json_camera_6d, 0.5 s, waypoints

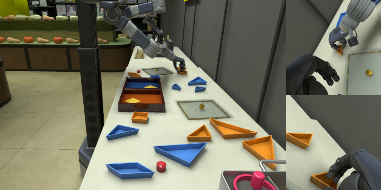R 297 -202 1652, 23 87 45, 89 -37 27, 14, tips 15 32 124, 24 61 125, 6 61 125, -10 40 66, -22 39 59. L 116 -435 1734, -8 91 41, -81 -30 51, 25, tips 15 -27 124, 23 -66 126, 6 -67 125, -10 -40 66, -22 -39 59. Base. Camera 445, 1 -93 -36
{"right": {"position": [0.297, -0.202, 1.652], "rotation": [-0.400, -0.336, 0.853, 0.888, -0.373, 0.269], "gripper": 0.014, "thumb": [0.015, 0.032, 0.124], "index": [0.024, 0.061, 0.125], "middle": [0.006, 0.061, 0.125], "ring": [-0.010, 0.040, 0.066], "little": [-0.022, 0.039, 0.059]}, "left": {"position": [0.116, -0.435, 1.734], "rotation": [-0.585, 0.294, -0.756, -0.808, -0.299, 0.508], "gripper": 0.025, "thumb": [0.015, -0.027, 0.124], "index": [0.023, -0.066, 0.126], "middle": [0.006, -0.067, 0.125], "ring": [-0.010, -0.040, 0.066], "little": [-0.022, -0.039, 0.059]}, "base": [0.000, 0.000, 0.000]}

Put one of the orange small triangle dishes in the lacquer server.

{"right": {"position": [0.296, -0.189, 1.657], "rotation": [-0.399, -0.336, 0.853, 0.888, -0.373, 0.269], "gripper": 0.014, "thumb": [0.015, 0.032, 0.124], "index": [0.024, 0.060, 0.125], "middle": [0.006, 0.062, 0.125], "ring": [-0.010, 0.040, 0.066], "little": [-0.021, 0.039, 0.060]}, "left": {"position": [0.117, -0.435, 1.734], "rotation": [-0.585, 0.294, -0.756, -0.808, -0.299, 0.508], "gripper": 0.024, "thumb": [0.015, -0.027, 0.125], "index": [0.024, -0.067, 0.125], "middle": [0.006, -0.067, 0.125], "ring": [-0.010, -0.040, 0.066], "little": [-0.021, -0.039, 0.060]}, "base": [0.000, 0.000, 0.000]}
